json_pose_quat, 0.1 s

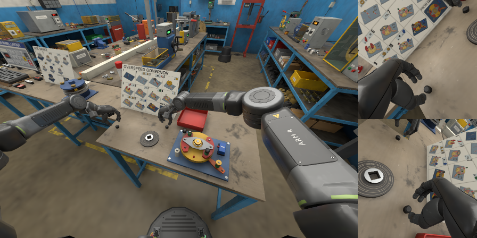R 569 78 54, 1 0 -100, 57 82 0, 32, tips 15 24 124, 24 70 125, 6 70 125, -10 40 66, -21 39 59. L 571 391 55, 0 0 -100, -82 57 0, 32, tips 15 -23 124, 24 -71 126, 7 -70 126, -10 -41 66, -22 -39 59. Base. Head 0 45. Camera 75 3 576, 70 0 -71, 0 -100 0
{"right": {"position": [0.569, 0.078, 0.054], "rotation": [0.004, 0.298, 0.954, 0.000], "gripper": 0.032, "thumb": [0.015, 0.024, 0.124], "index": [0.024, 0.070, 0.125], "middle": [0.006, 0.070, 0.125], "ring": [-0.010, 0.040, 0.066], "little": [-0.021, 0.039, 0.059]}, "left": {"position": [0.571, 0.391, 0.055], "rotation": [0.001, 0.463, -0.887, 0.002], "gripper": 0.032, "thumb": [0.015, -0.023, 0.124], "index": [0.024, -0.071, 0.126], "middle": [0.007, -0.070, 0.126], "ring": [-0.010, -0.041, 0.066], "little": [-0.022, -0.039, 0.059]}, "base": [0.000, 0.000, 0.000], "head": [-0.001, 0.786]}

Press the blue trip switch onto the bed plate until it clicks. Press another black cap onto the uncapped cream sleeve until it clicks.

{"right": {"position": [0.569, 0.077, 0.054], "thumb": [0.015, 0.023, 0.125], "index": [0.024, 0.070, 0.126], "middle": [0.007, 0.070, 0.125], "ring": [-0.010, 0.040, 0.067], "little": [-0.021, 0.040, 0.059]}, "left": {"position": [0.571, 0.390, 0.055], "thumb": [0.015, -0.023, 0.125], "index": [0.024, -0.071, 0.125], "little": [-0.021, -0.039, 0.059]}}
